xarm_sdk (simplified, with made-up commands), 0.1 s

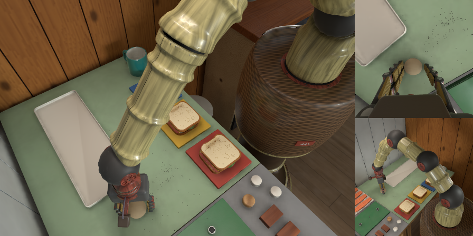R 389 -552 20, 1 0 -100, -1 100 0, 62. Base. Camera 616 -441 759, -59 2 -80, 4 100 0
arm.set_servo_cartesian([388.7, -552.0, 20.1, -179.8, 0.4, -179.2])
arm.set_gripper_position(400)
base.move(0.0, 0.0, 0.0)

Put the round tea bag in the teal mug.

arm.set_servo_cartesian([389.0, -552.5, 18.8, -179.6, 0.4, -179.2])
arm.set_gripper_position(334)
base.move(0.0, -0.2, 0.0)
